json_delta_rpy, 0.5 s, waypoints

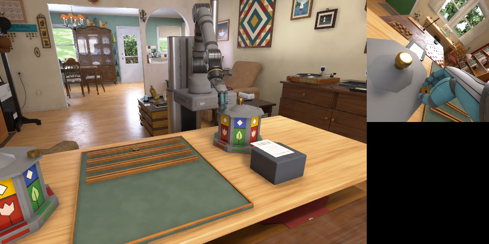R 475 -121 163, -1 1 -100, 96 -30 -1, 16, tips 14 26 104, 19 53 105, 5 55 104. Base. Camera 1178 -589 381, -87 38 -32, 40 92 -2

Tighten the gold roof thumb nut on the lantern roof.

{"arm": {"position": {"x": -0.5, "y": -0.1, "z": 0.8}, "rotation": {"roll": -0.2, "pitch": -0.3, "yaw": -31.0}, "grip": 0.01, "thumb": {"thumb_x": 2.2, "thumb_y": 13.8, "thumb_z": -4.2}, "index": {"index_x": -0.8, "index_y": -5.5, "index_z": -1.5}, "middle": {"middle_x": -0.2, "middle_y": -9.2, "middle_z": -3.1}}, "base": {"forward": -0.1, "left": -0.1, "turn_left": 0.0}}
